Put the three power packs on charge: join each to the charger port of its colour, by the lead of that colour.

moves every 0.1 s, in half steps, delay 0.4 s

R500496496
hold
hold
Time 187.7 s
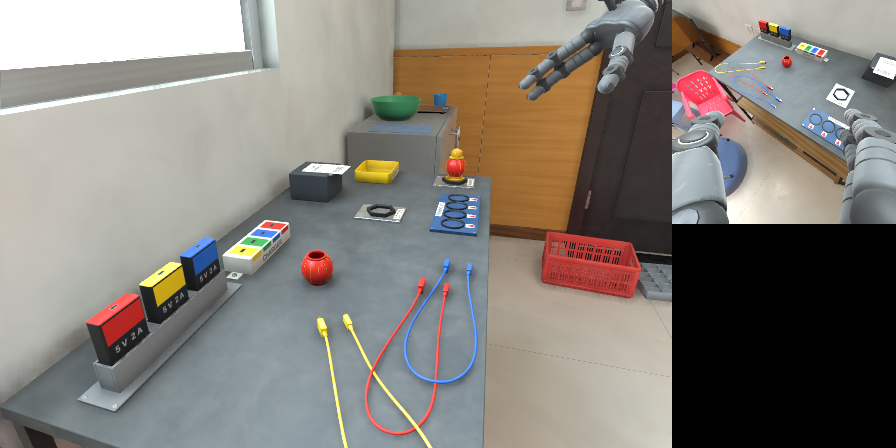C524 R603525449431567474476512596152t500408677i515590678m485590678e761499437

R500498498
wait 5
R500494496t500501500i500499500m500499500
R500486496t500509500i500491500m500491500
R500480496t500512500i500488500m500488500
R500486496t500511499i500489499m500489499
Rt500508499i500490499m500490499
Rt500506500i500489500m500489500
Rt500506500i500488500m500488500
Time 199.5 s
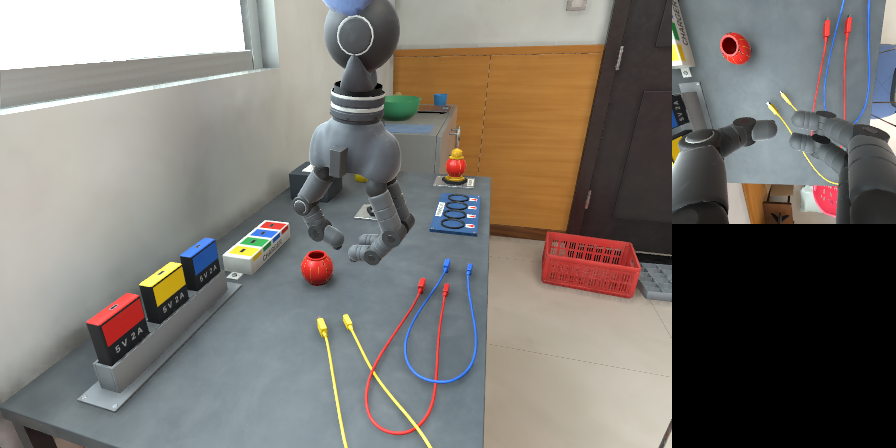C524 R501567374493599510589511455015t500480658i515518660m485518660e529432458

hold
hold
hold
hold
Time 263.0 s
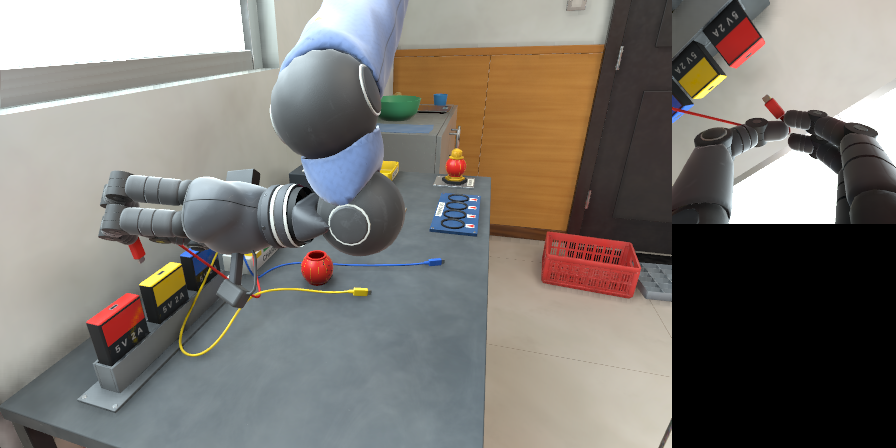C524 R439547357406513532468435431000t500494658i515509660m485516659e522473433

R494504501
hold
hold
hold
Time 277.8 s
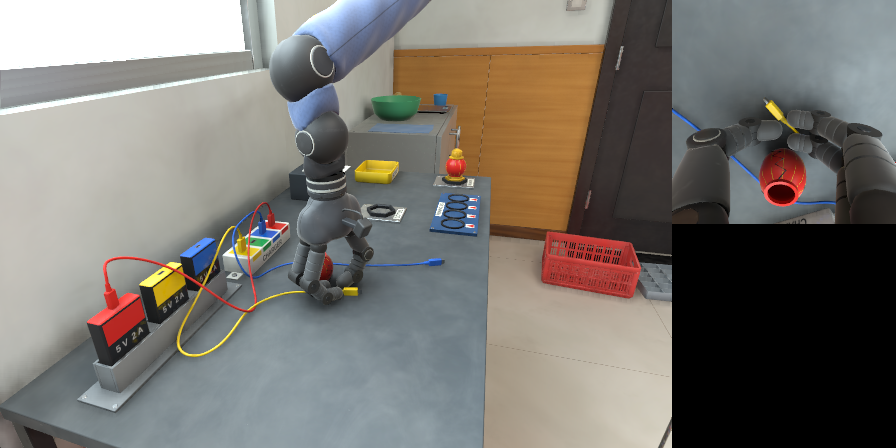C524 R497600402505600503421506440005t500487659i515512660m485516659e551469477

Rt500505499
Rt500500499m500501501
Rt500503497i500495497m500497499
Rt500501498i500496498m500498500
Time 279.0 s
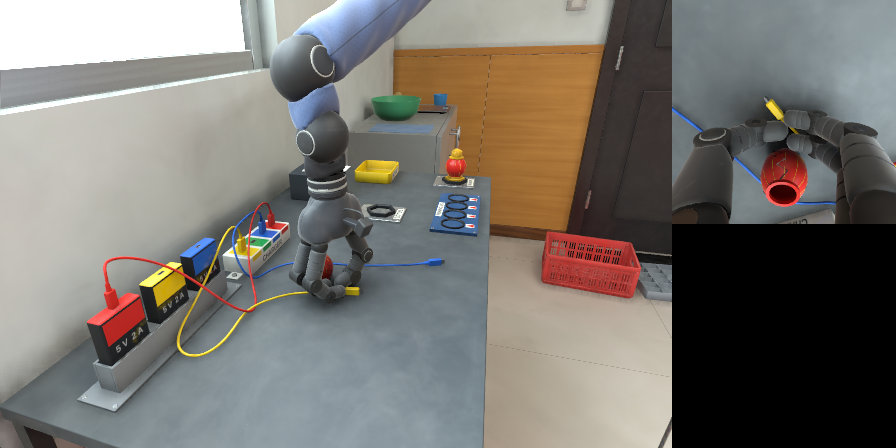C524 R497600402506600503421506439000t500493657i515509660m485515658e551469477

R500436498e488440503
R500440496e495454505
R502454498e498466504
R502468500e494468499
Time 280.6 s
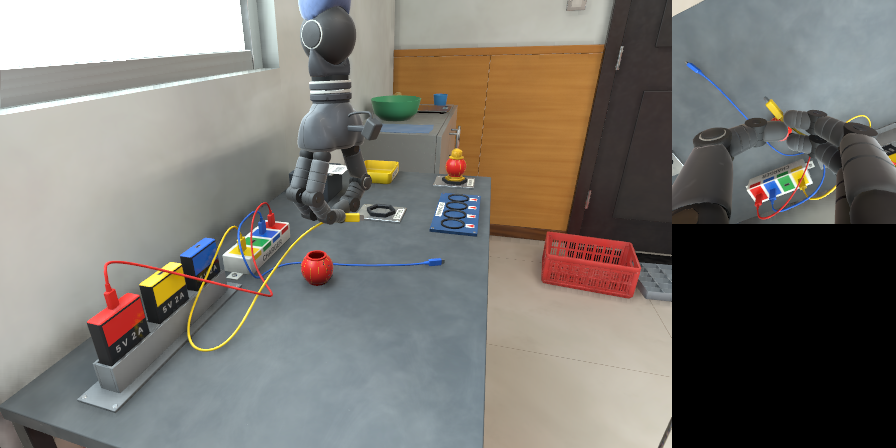C524 R497565402500599489430492429000t500493657i515509659m485514659e558443488

R443460475461462536500
R437478472461464540500e538544515
R433490472462468544500e531550510
R433498472464472548500e520560502
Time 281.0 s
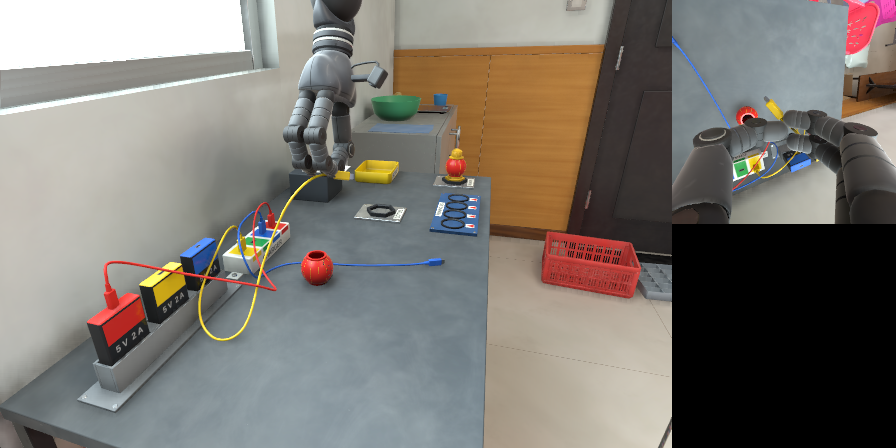C524 R492547400488591460458459419000t500493657i515509659m485514659e579440502

R433502468464474550500e511570495
R429502467465476552500
R425506467467480554500
R420506462469484557500
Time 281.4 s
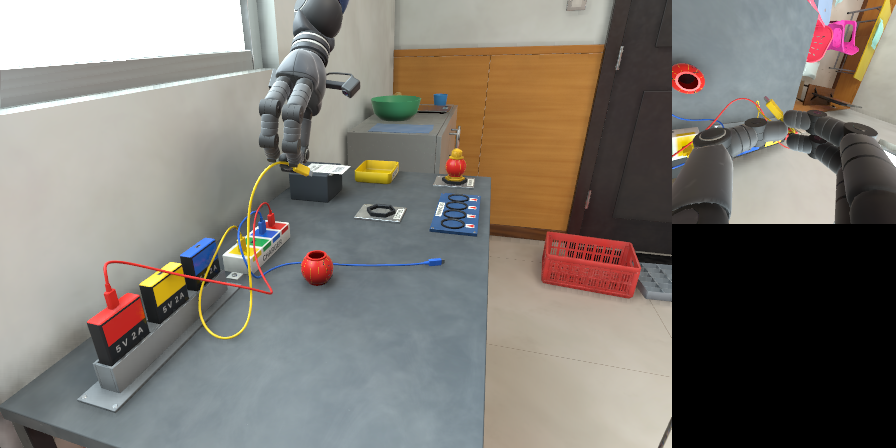C524 R477543394478571433496431428000t500493657i515509659m485514659e586447505

R415508457469488557500
R409514457472492551500
R410522461477496543500
R425532471486500529500e447570437
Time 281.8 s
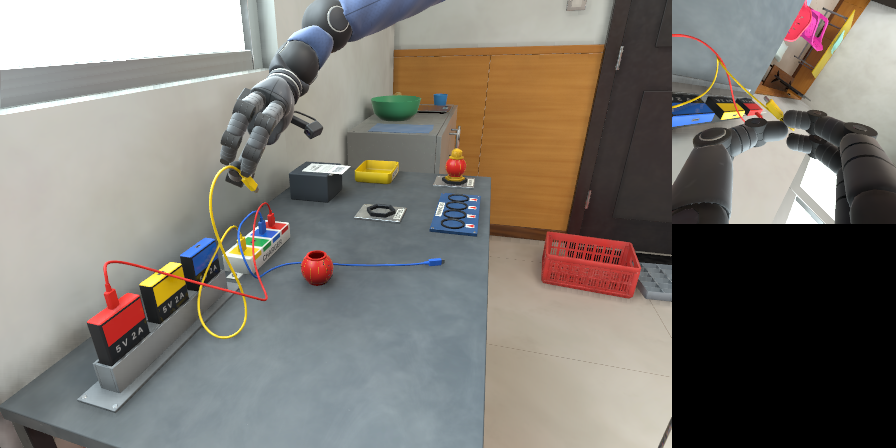C524 R461543387471542414537422449000t500493657i515508659m485514659e584462502

R446540481e458546451
R465534490e470532464
R481524494e481524474
R491512495e490514485
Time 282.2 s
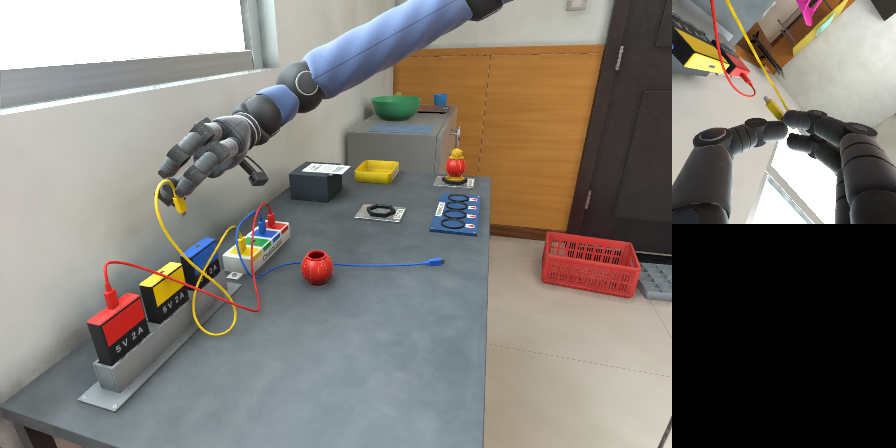C524 R442546379467515407566433466000t500493657i515508659m485514659e573480489

R498502496500502500500e495506493
hold
hold
hold
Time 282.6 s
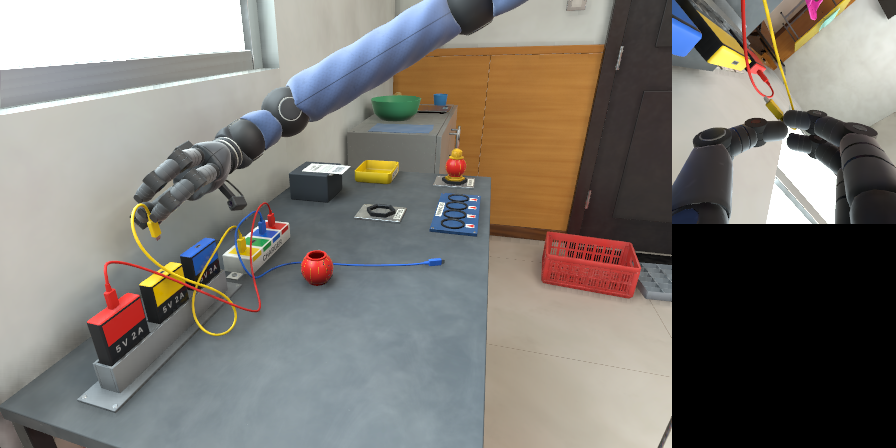C524 R434553378466513407567434466000t500493657i515508659m485514659e566487482

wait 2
R500508502
R498520504500502502500
R497530506500504502500
R497534508
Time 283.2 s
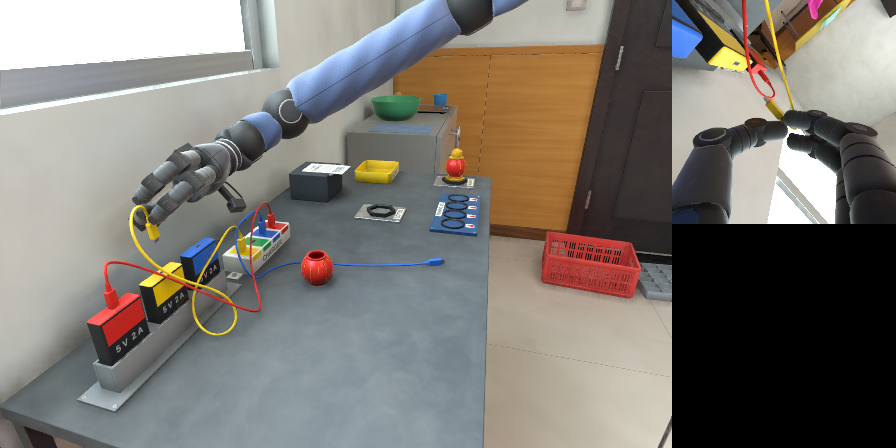C524 R434553377466513407567434466000t500493657i515508659m485514659e566487481

R500530502500502500500
R500524496
R501514490500502502500
R502506486
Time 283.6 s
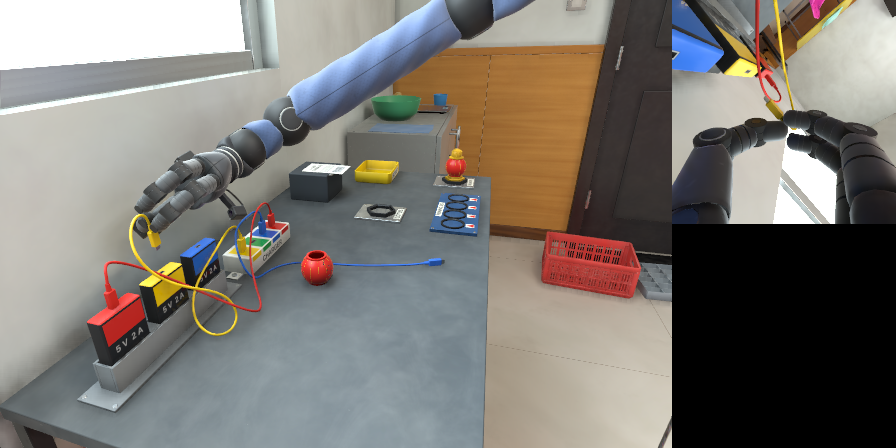C524 R434557379464513407567434465000t500493657i515508659m485514659e566490480

R502502486
R503500488
R503502492
R502504496
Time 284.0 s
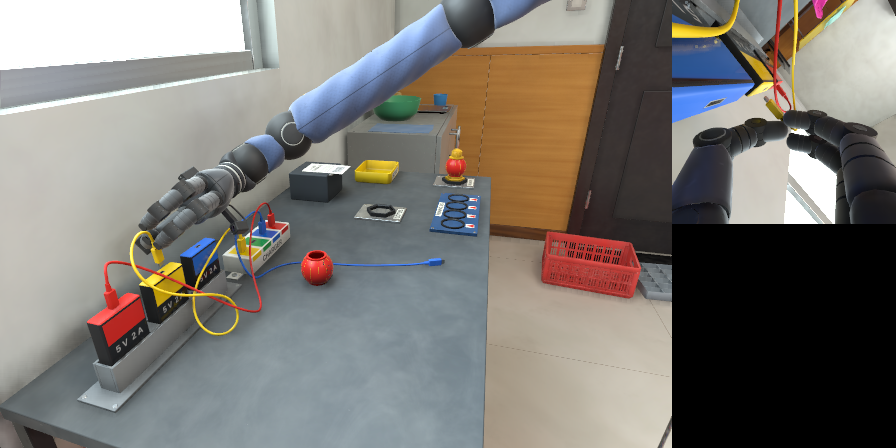C524 R433563379463512408567434465000t500493657i515508659m485514659e566493478

R500504498
R500504498
R502506500
R504506502
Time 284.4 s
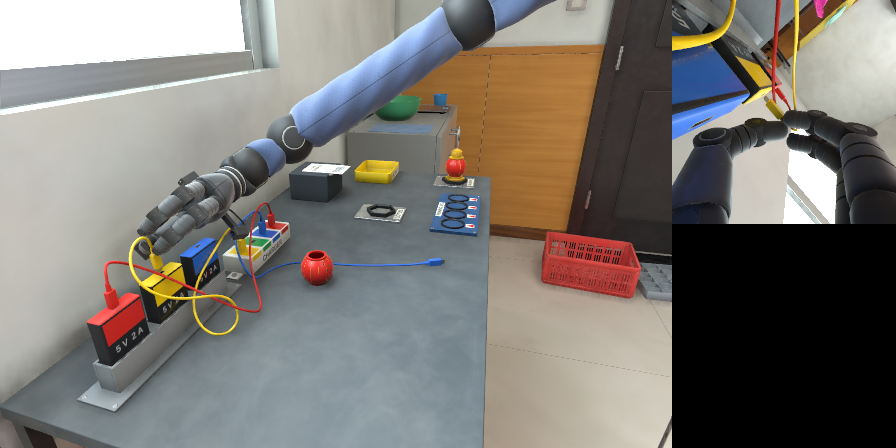C524 R433564377463512408567435465000t500493657i515508659m485514659e566494477

R504508502
R504510502
R502510500
R500510498
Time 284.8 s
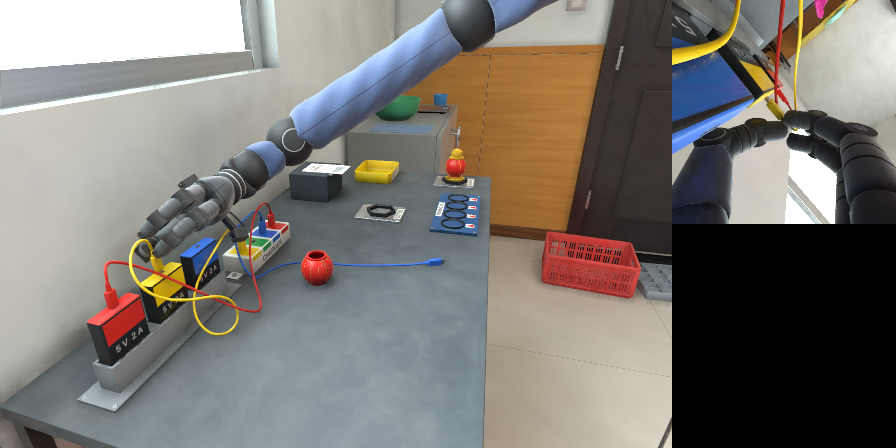C524 R433565377463512408567435465000t500493658i515509660m485514659e566495476

R500512496
R502514496t500501499i500494498
hold
Rt500502499m500499499
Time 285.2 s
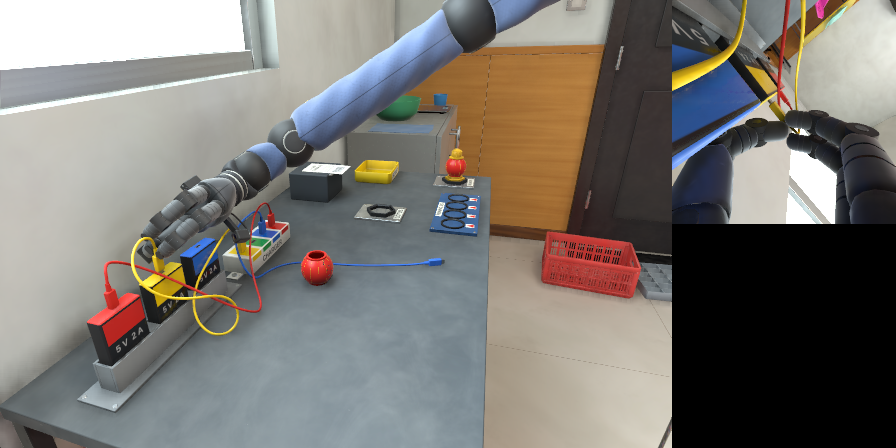C524 R434566378463512408567435465000t500494657i515510660m485514659e566495476

hold
hold
Rt500503498i500491496m500498499
hold
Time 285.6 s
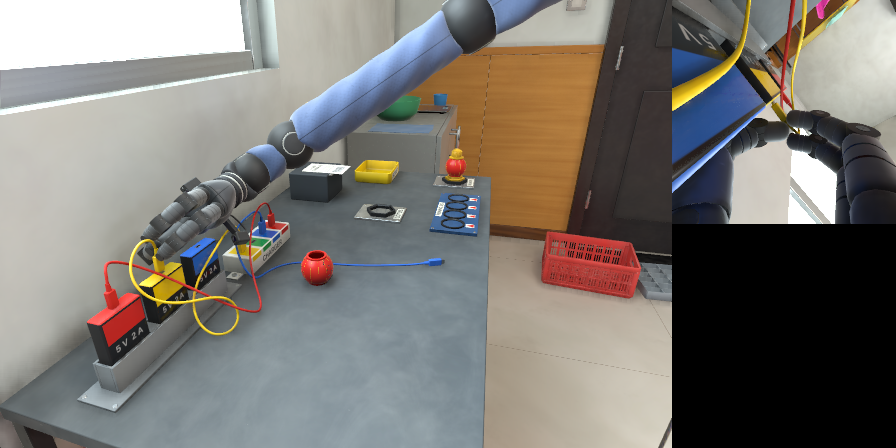C524 R433567378463512408567435465000t500494657i515512661m485514659e565496476

hold
R503510494t500504498i500490496m500498500
R503512494
Rt500505497i500488495m500497499
hold
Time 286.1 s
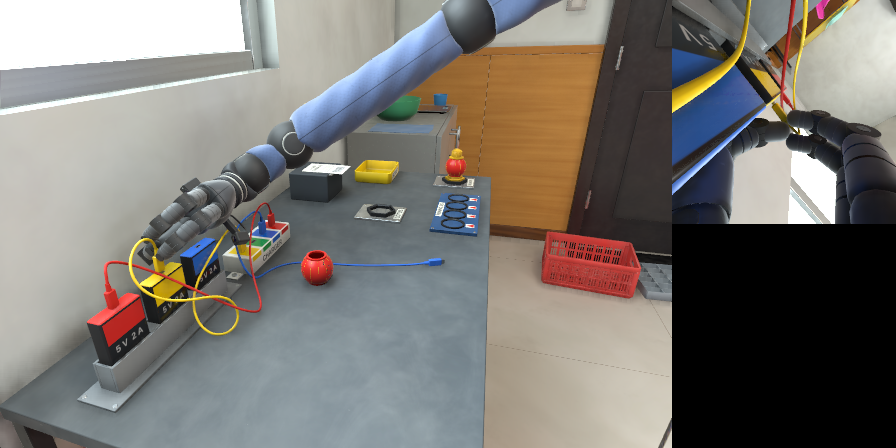C524 R433567378463512408567435465000t500495657i515513661m485513658e565496476

Rt500505496i500487495m500497499
hold
Rt500506495i500486494m500497499
hold
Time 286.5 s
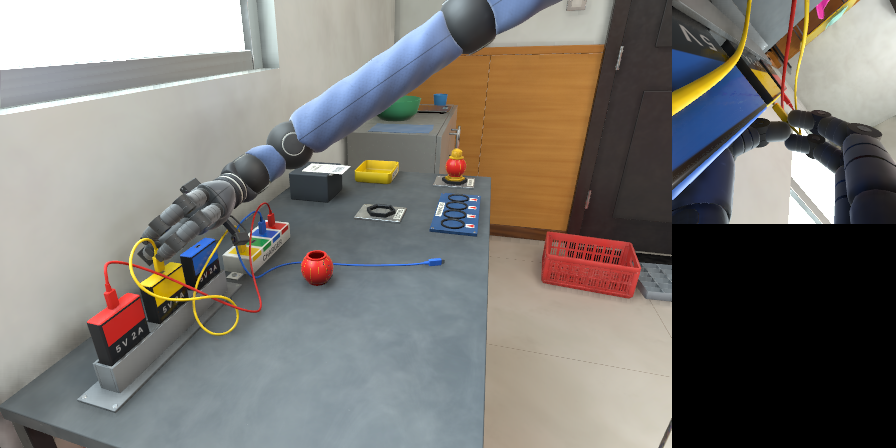C524 R433567378463512408567435465000t500496657i515513661m485512658e565496475

Rt500507495i500485494m500497499
hold
Rt500508494i500484493m500496498
hold
Rt500509493i500482492
R502514496
Rt500510493m500495498
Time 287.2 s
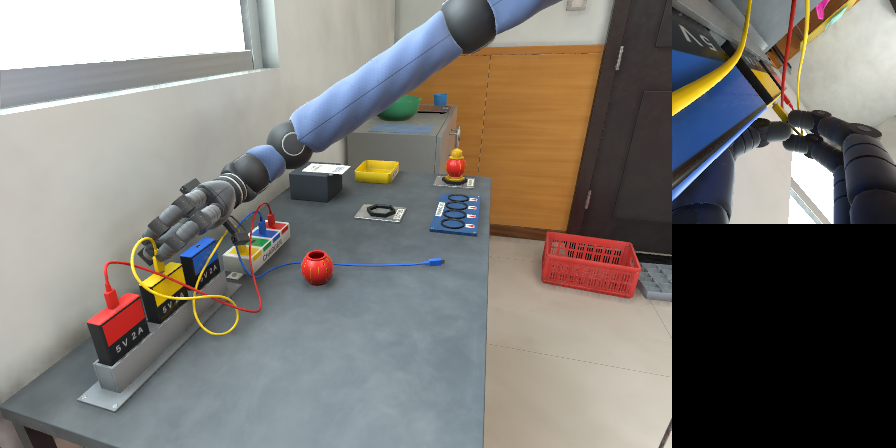C524 R433568378463512408567435465000t500497657i515514661m485509657e565496475

R504516497
Rt500511492i500480491m500494497
hold
hold
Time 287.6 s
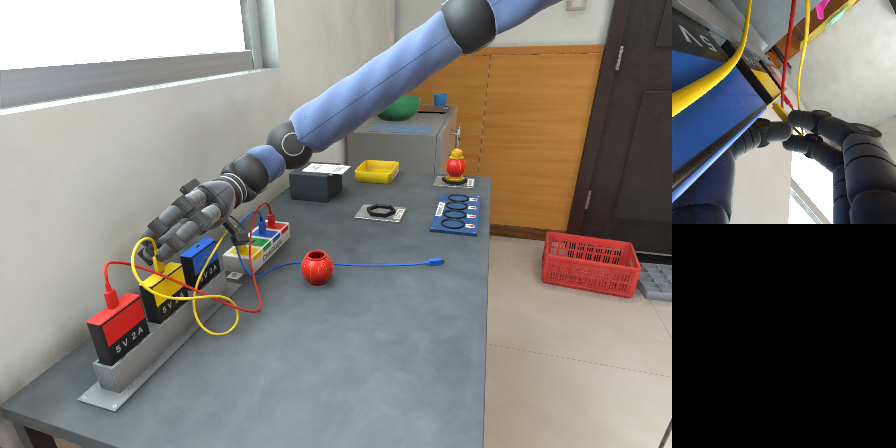C524 R433568378463512408567435465000t500497657i515514661m485509657e565496475

Rt500512491i500478490m500493496
hold
Rt500513490i500477489m500492496
hold
Rt500513489i500476488m500491495
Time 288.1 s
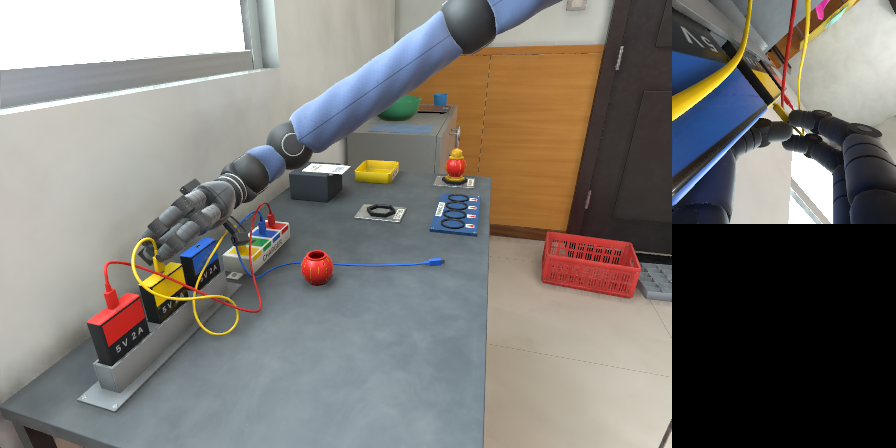C524 R433568378463512408567435465000t500498657i515514662m485509657e565496475

R502512496
hold
hold
R502510496t500514488i500475487m500490494
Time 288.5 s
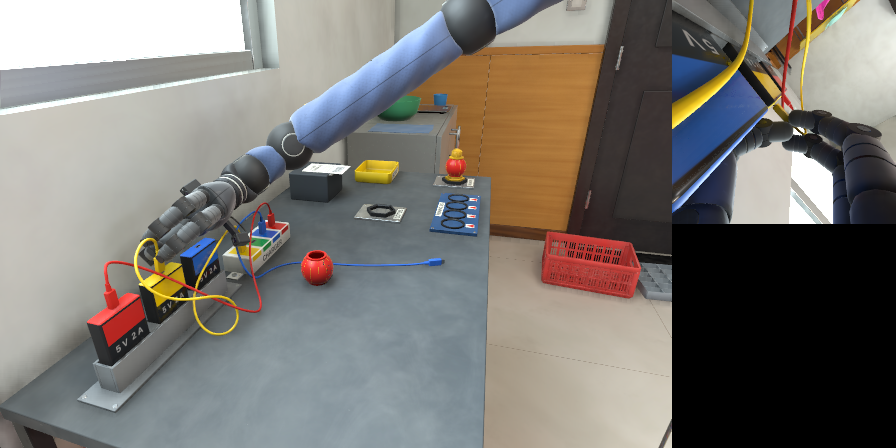C524 R433568378463512408567434465000t500499657i515514662m485509657e565496475

R502512496
hold
Rt500515487i500474486m500489494
R502512496
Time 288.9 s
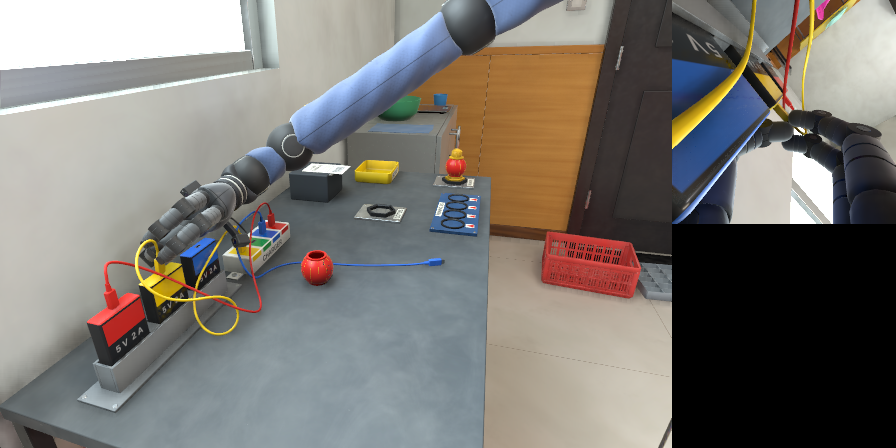C524 R433569378463512408567434465000t500499657i515514662m485508657e565496475

hold
hold
hold
hold
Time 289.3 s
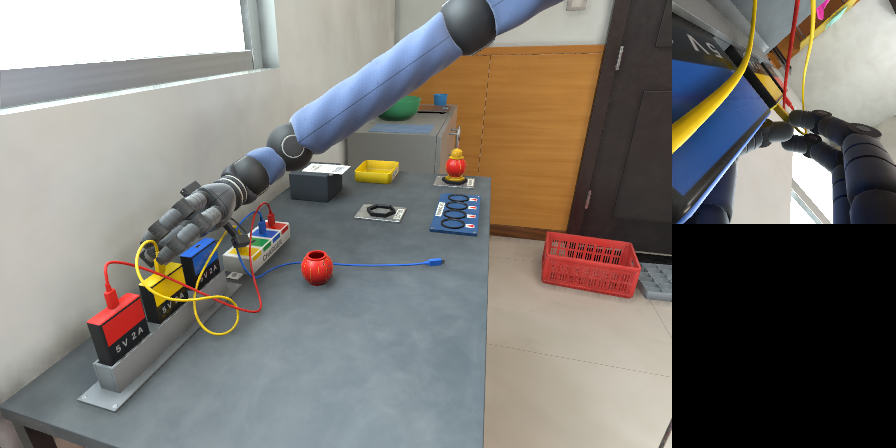C524 R433569378463512408567434465000t500499657i515514662m485508657e565497475

R504506497
R504502497
R504496497
R504492497
R504490497t500517486i500474486
R502488496
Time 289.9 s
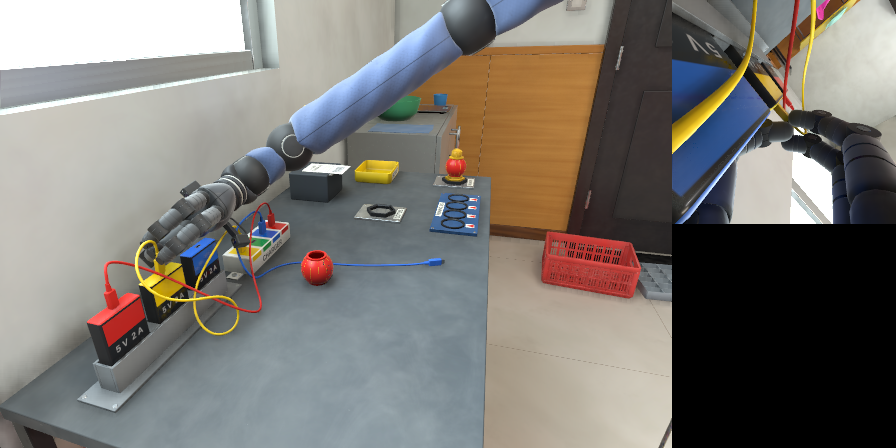C524 R433569378463512408567434465000t500499657i515514662m485507657e565496475

hold
R500494498500500500500
R500500498
R500502496
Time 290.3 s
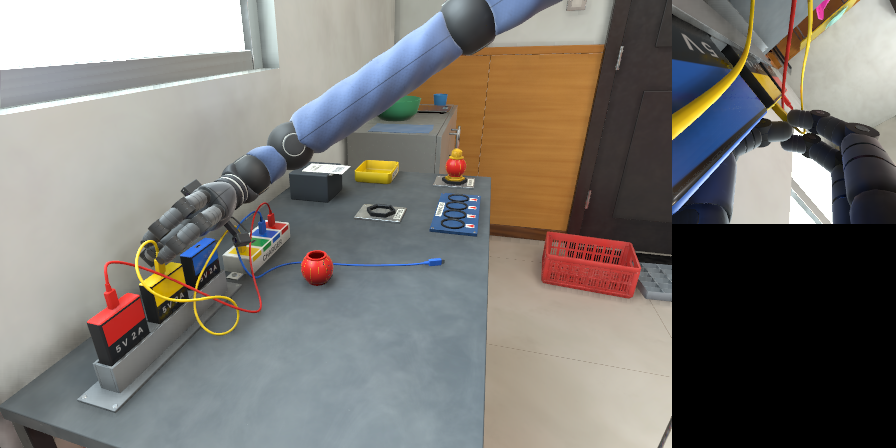C524 R434568378463512408566434464000t500498657i515512662m485507657e566496476

R502502496
hold
hold
hold
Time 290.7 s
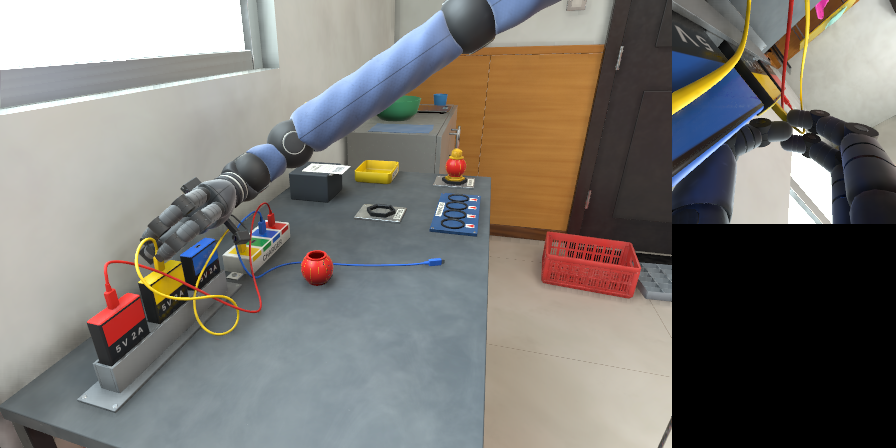C524 R434567378463512408567434465000t500498658i515512663m485507657e566496476

Rt500515487i500477486m500491494
Rt500502494i500489492m500500498
Rt500487500i500502496m500509502
Rt500482502i500508498m500513503
Rt500482503i500510500
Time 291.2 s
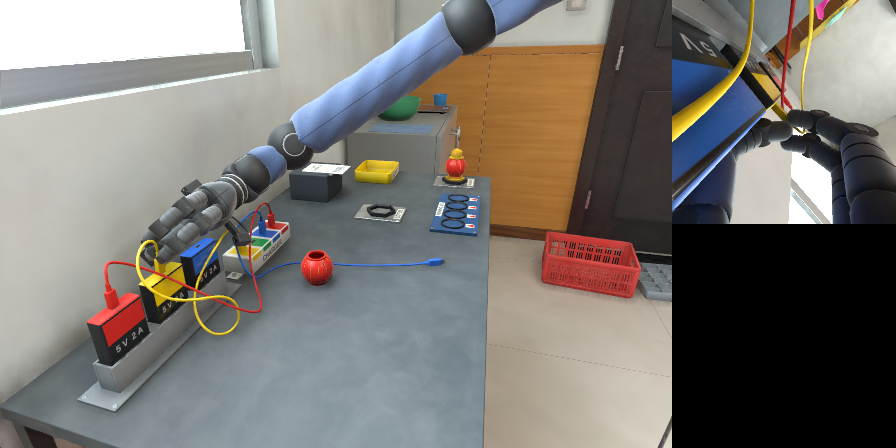C524 R434568378463512408567434465000t500498658i515512663m485507657e566496476

hold
Rt500497500i500502500
Rt500501500
Rt500502500
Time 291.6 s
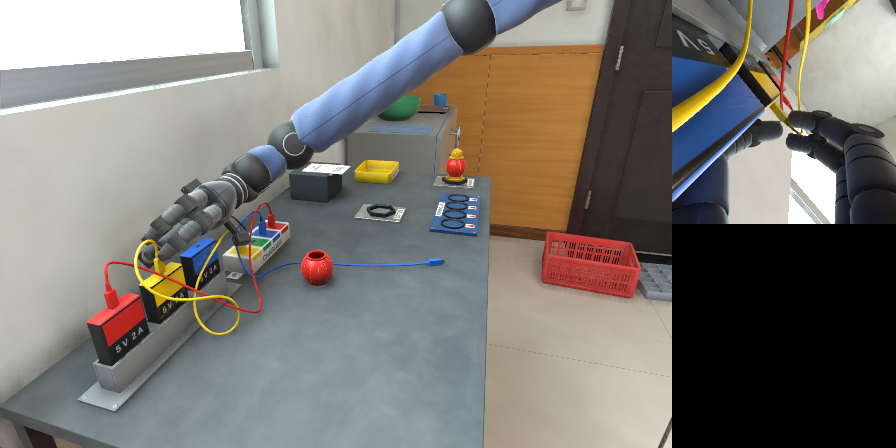C524 R434568378463512408567434465010t500484658i515516659m485516659e566496476

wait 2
R507490511t500502499i500499500m500499500
R511478526t500506497i500496498m500496498
R517464540t500502499i500498500m500499500
R527454546t500506497i500495498m500495498
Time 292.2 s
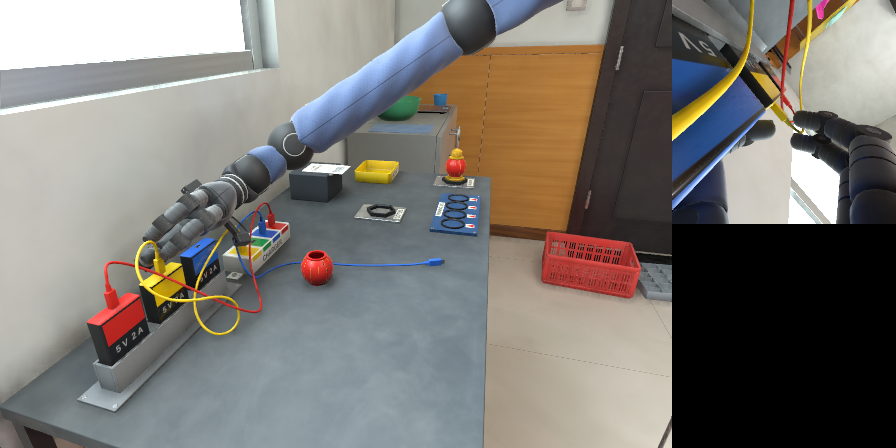C524 R434568378463512408567434465019t500479659i515520660m485519660e566496476

R559452541505500493500t500498502i500501501m500501501e545450558
R593460533510500485500e566434572
R613474534515502476500e577426576
R623488533522504464500
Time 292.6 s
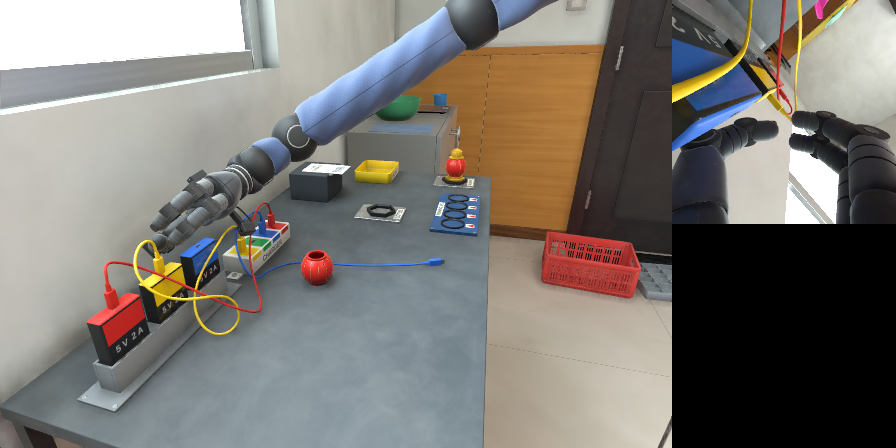C524 R436564383463512408566434464012t500482657i515517659m485517659e569493480

R623492535527508457500
R623492533530510451500
R621494533534512450500
R617494530538516450500e541416531
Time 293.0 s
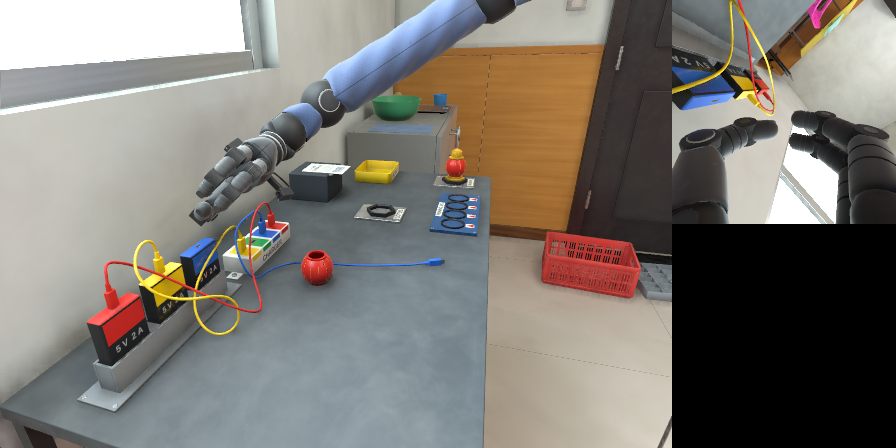C524 R454556392463523410558430459014t500481659i515518660m485517659e584480496

R613494530538520450500e528424521
R611494530540524451500e516436514
R611496528542526455500e507444509
R611496528544528457500e494450503
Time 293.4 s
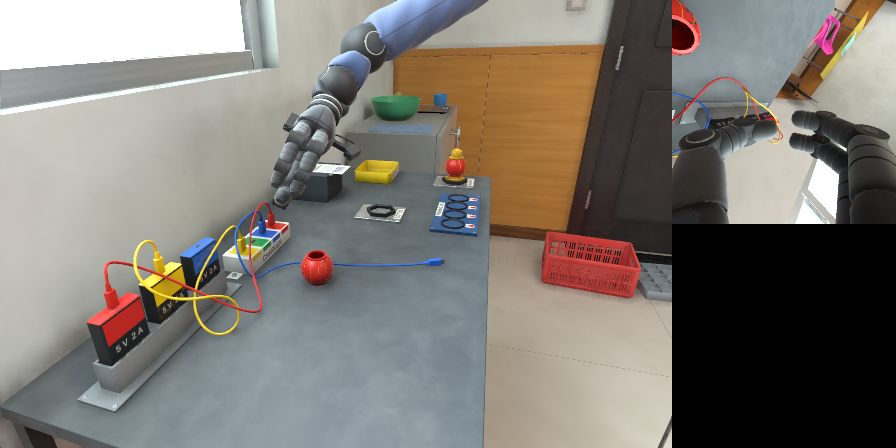C524 R481555400468553422528426439015t500481659i515518660m485518660e601462508

R613496530543530459500e480454498
R615502530545532463500
R613526528546532467500
R600552524544532473500
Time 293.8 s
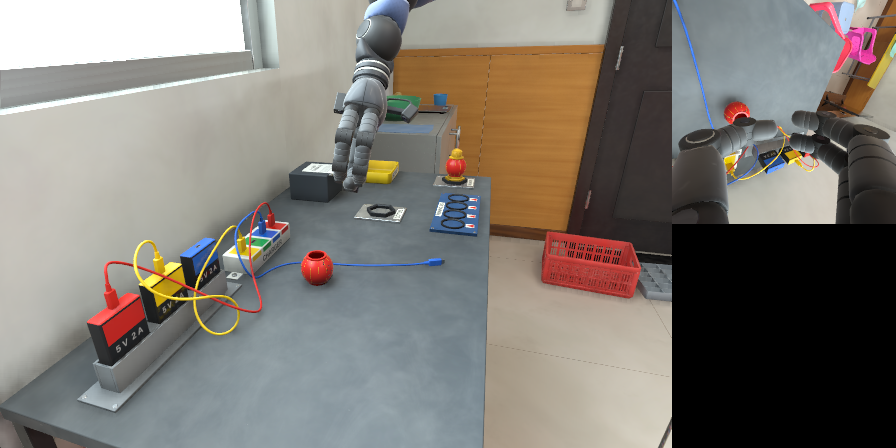C524 R506555408479581446491443418015t500481659i515518660m485518660e608447513

R569580516539528479500e410524465
R537600507532522482500e396538457
R516596500524516487500
R504576497517510494500
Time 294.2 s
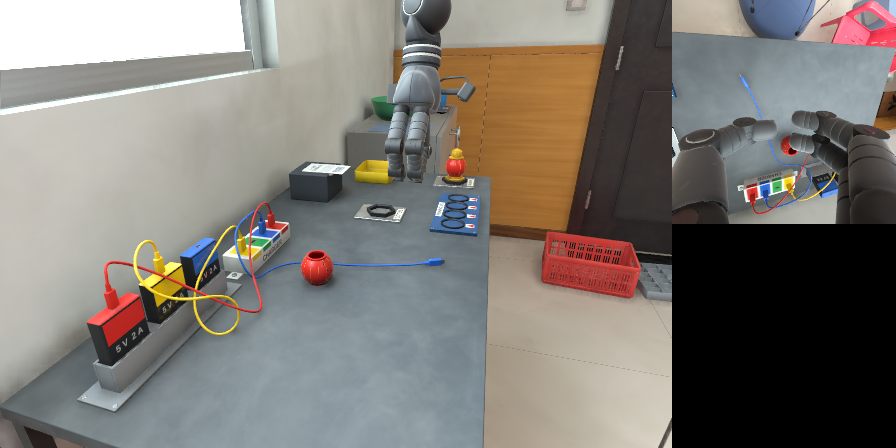C524 R531558416493597478458477412015t500481659i515518660m485518660e603441512

R502552496
R504532497
R502514498
hold
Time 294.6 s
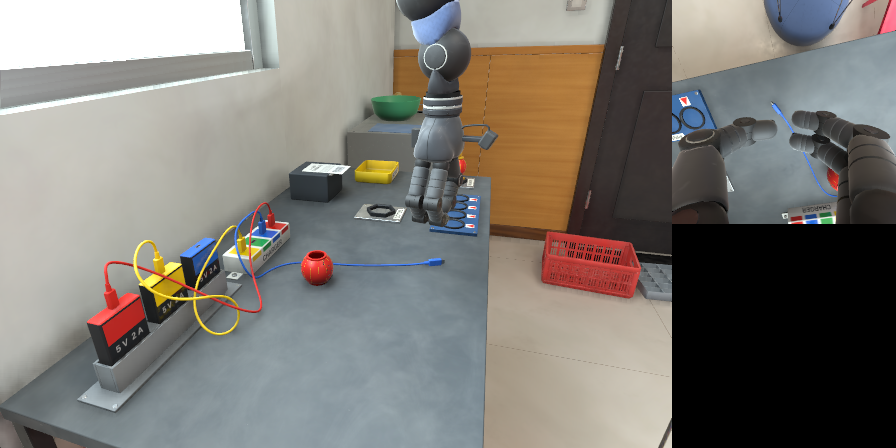C524 R541578419503600501442503419015t500481659i515518660m485518660e585448504

hold
hold
hold
hold
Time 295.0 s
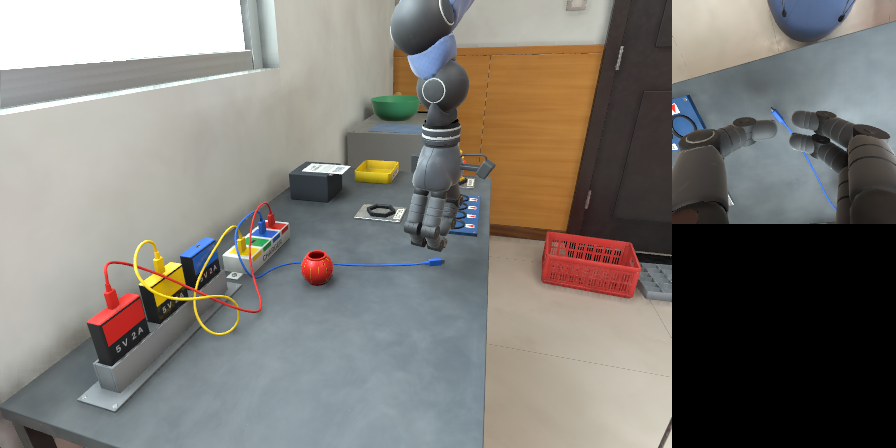C524 R542586419504600504440506420015t500481659i515518660m485518660e581454501

hold
R498506504
R491518511
R484528516
R480532518500502500500e502512498
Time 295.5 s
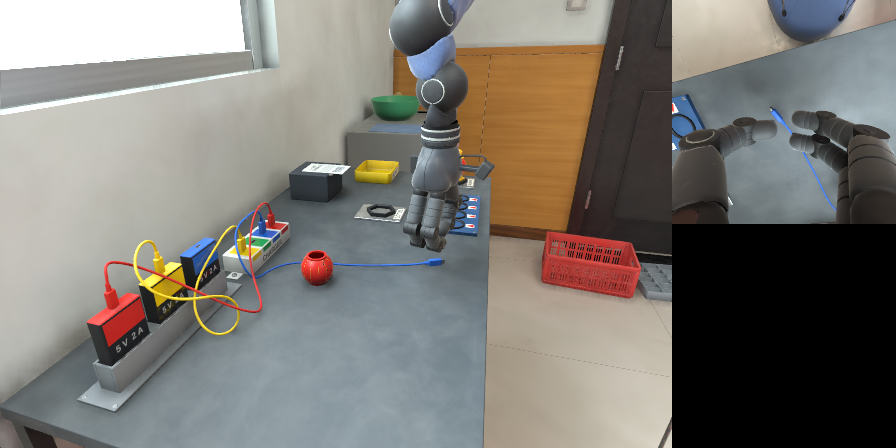C524 R541586419504600505441506420015t500481659i515518660m485518660e581454501

R484532512e498512496
R493528507
R498524502
R500520498
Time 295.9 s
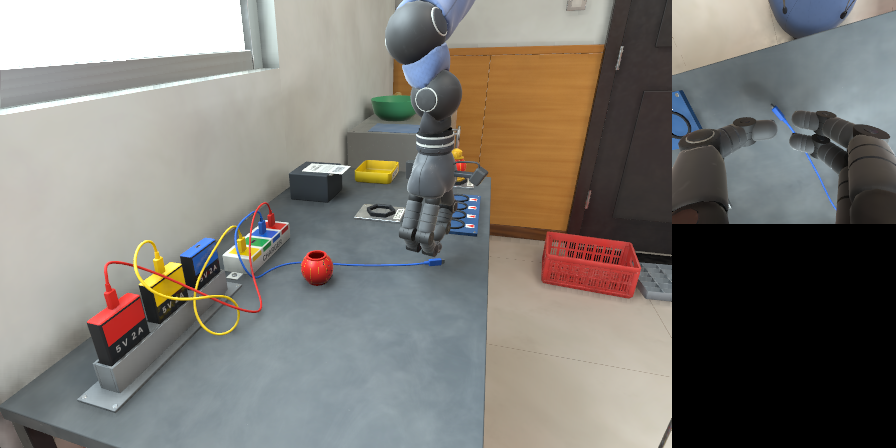C524 R539590421505600505441506420015t500481659i515518660m485518660e581456501

R500512496
R500510498
R500508498
R502504498
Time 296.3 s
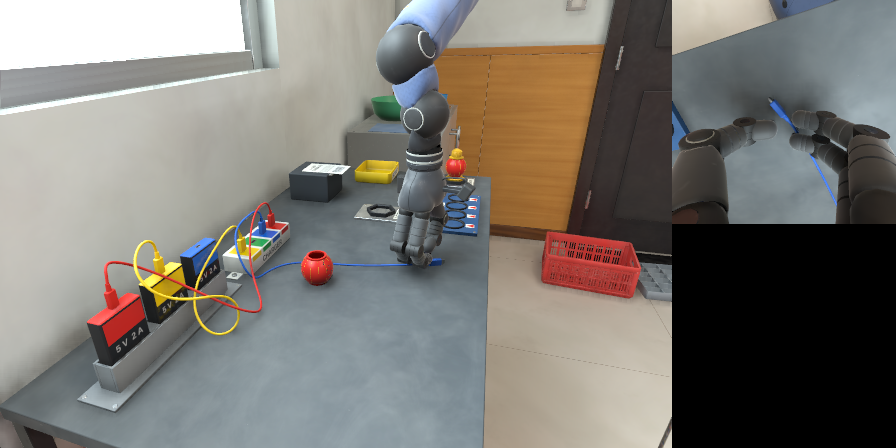C524 R537598424505600504440507420015t500481659i515518660m485518660e581459500

Rm500501502
R502502500
hold
Rm500502503
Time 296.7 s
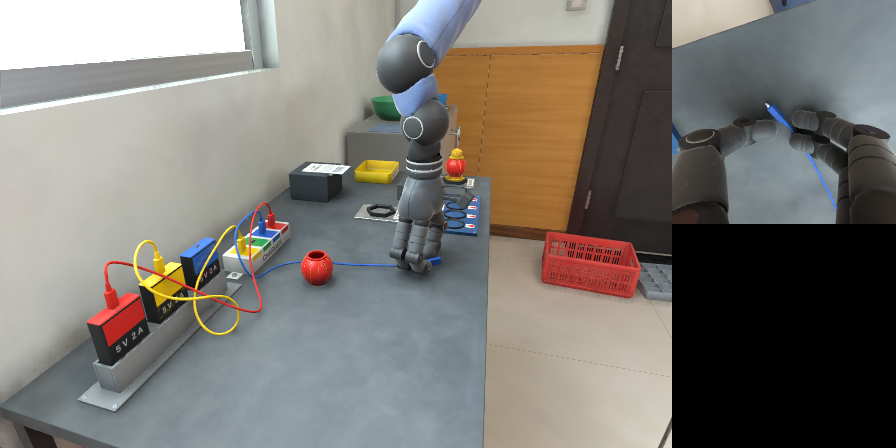C524 R537600424505600504440506420015t500481659i515518660m485517659e581461500

hold
Rm500502504
Rt500505500i500496500m500498503
Ri500495500m500497502
Rt500505500m500500501
Rt500504500i500495500m500501501
Rt500504500i500495500
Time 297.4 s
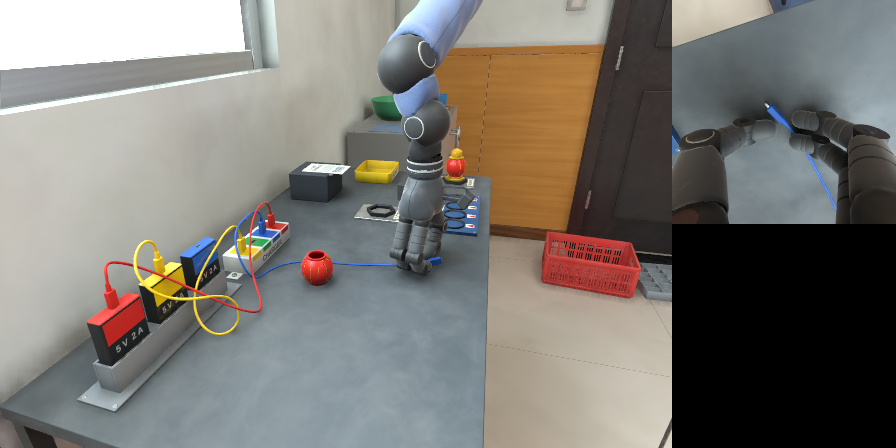C524 R537600424504600504440506420015t500480659i515518660m485517659e581461500

Rt500504500i500495500
Rt500499500i500499500m500501501
Rt500507495i500494496m500494498
Rt500515489i500487492m500488495
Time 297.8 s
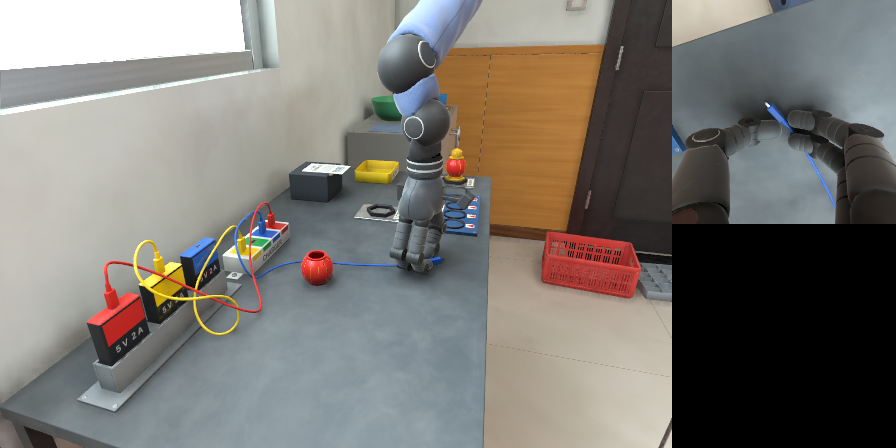C524 R537600423504600504440506420006t500486659i515513660m485516659e581461500

Rt500520485i500483489m500483492
Rt500516488i500485491m500487494
Rt500514490i500485493m500494498
Rt500513492i500486494m500497499
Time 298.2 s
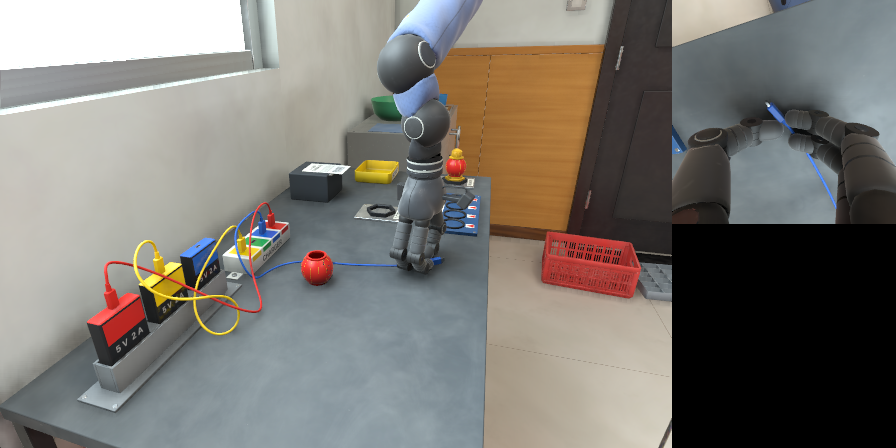C524 R537601424504600504440506420002t500489658i515510660m485516658e581461500

R502490498t500511494i500488495m500498500
R502480498t500509495i500489496m500499501
R500472496t500507496i500490497m500500501
R500462496t500506497i500492497m500501501
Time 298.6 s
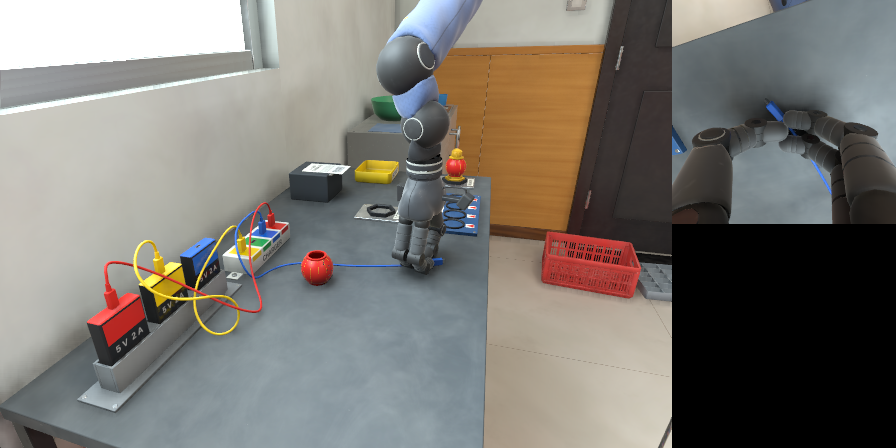C524 R537601424505600504440506420000t500493656i515508658m485505655e581461500

R500450498t500504498i500493498m500502502e503470506
R500440498t500502499i500495499m500503502e503464506
R502438496i500495498e507464509
R502438498t500503498
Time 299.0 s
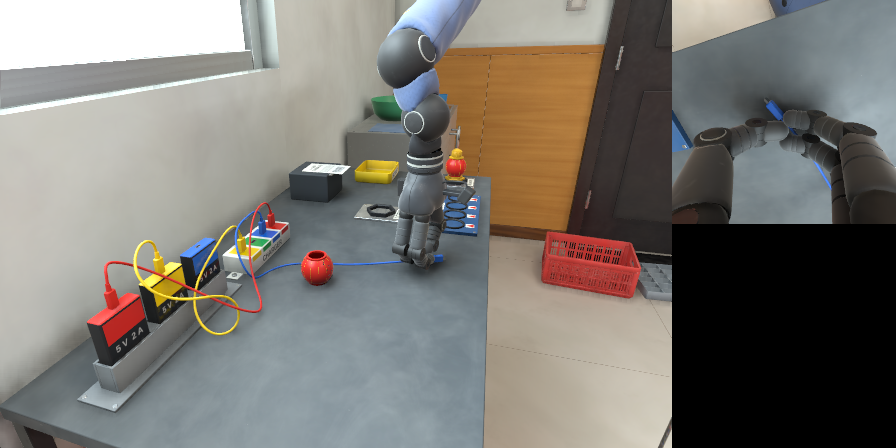C524 R537598424504600504440506420000t500493658i515508660m485506657e581459501

R502452498
R502470498
R500484496
hold
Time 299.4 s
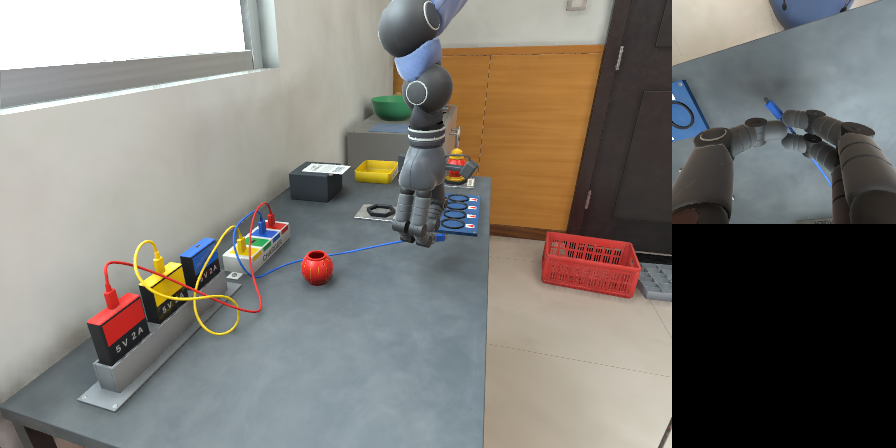C524 R537586424504600504440506420000t500493659i515507661m485508658e582452502

R500498498
hold
hold
R502482498498498500500
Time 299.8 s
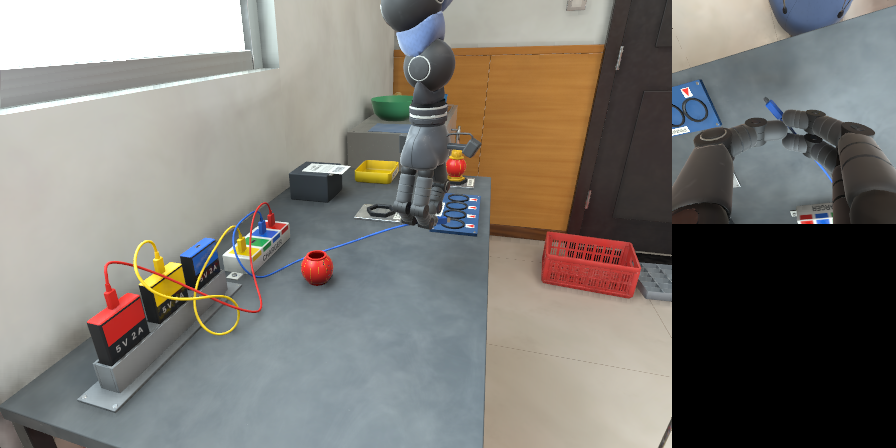C524 R537579424504600504440506420000t500493659i515507661m485509659e583448503

R502464498496496502500
R500442498492494503500
R502424498487490505500e561462530
R502404500483486508500e584454536
